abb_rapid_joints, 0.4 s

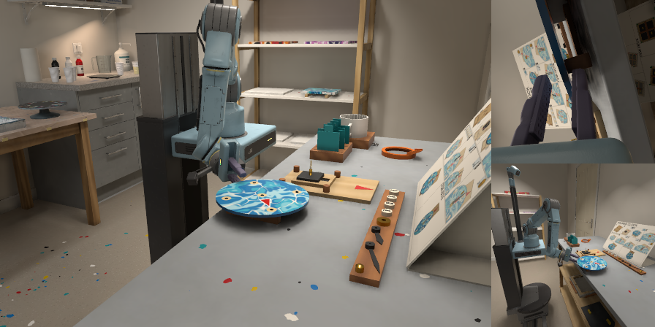R joints 61 55 -8 125 1 -97 -54, 357 -479 26, 77 -60 -21, -17 12 -98, 22. Torso joints 524. Base. Camera 761 -1291 364, -41 86 -30, 90 43 -1
MoveAbsJ [60.8,55.0,-8.5,125.1,0.7,-97.4,-54.4], vmax, fine, tool0;
g_MoveTo 22.4;
Set_torso [524.3];
Set_base [0.0,0.0,0.0];

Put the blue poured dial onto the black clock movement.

MoveAbsJ [63.1,56.5,-5.2,123.1,3.7,-103.3,-53.8], vmax, fine, tool0;
Set_base [0.0,-0.1,0.0];
